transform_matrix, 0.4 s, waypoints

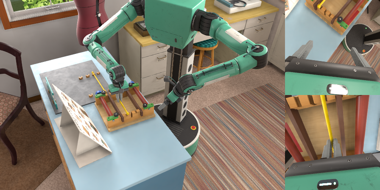R 574 -68 107, 0 0 -100, 85 -53 0, 7. L 562 246 234, -2 -53 -85, -100 4 0, 110. Base. Camera 1602 760 1267, -64 -41 -65, -54 84 0
right matrix: 0.526 0.850 0.002 0.574 0.850 -0.526 -0.003 -0.068 -0.001 0.003 -1.000 0.107; gripper: 0.007
left matrix: -0.030 -0.999 -0.024 0.562 -0.848 0.038 -0.528 0.246 0.528 0.004 -0.849 0.234; gripper: 0.110
base: 0.000 0.000 0.000

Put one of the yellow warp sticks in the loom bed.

right matrix: 0.526 0.850 0.004 0.574 0.850 -0.526 0.000 -0.068 0.002 0.004 -1.000 0.102; gripper: 0.000
left matrix: -0.030 -0.999 -0.024 0.561 -0.849 0.038 -0.527 0.245 0.527 0.004 -0.850 0.235
